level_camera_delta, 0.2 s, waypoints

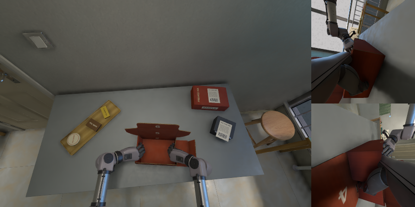R 111 883 131, -7 73 68, -99 1 -12, 0, tips 16 40 123, 21 54 126, 5 50 125, -11 48 120, -28 47 109. L -104 870 128, 27 76 59, -96 19 20, 19, tips 14 -31 124, 22 -66 125, 5 -64 126, -12 -63 121, -31 -62 109. Base. Head 0 63. Camera 904, 0 89 45, 100 0 0

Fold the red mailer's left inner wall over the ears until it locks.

R501510495501498501500t504528486i499480491m500493497r500499499l500500500 L504495497502510487494t499499499i500497500m500497500r500496500l499496500 B500500500 E503500
